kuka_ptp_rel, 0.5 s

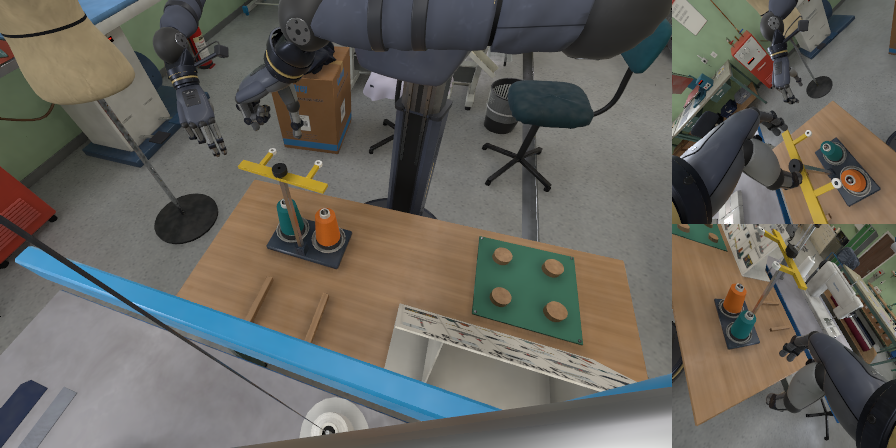R joints 106 83 -121 111 109 -44 -38, 451 -330 261, 0 0 -100, 58 82 0, 62, tips 15 8 125, 24 85 126, 6 85 126, -10 40 66, -21 39 60. L joints 108 21 -99 98 112 -48 -9, 469 -75 409, 0 0 -100, -14 99 0, 70, tips 15 -4 124, 24 -89 125, 6 -89 125, -10 -40 66, -22 -39 60. Torso joints 799. Base. Camera 804 303 758, -47 -37 -80, -55 83 -6

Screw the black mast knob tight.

R: PTP_REL {A1 0.00, A2 -0.13, A3 0.01, A4 -0.05, A5 -0.01, A6 0.00, A7 0.10}
R: GRIP(62.5)
L: PTP_REL {A1 13.35, A2 -4.78, A3 3.73, A4 13.13, A5 -0.32, A6 2.24, A7 22.46}
L: GRIP(70.3)
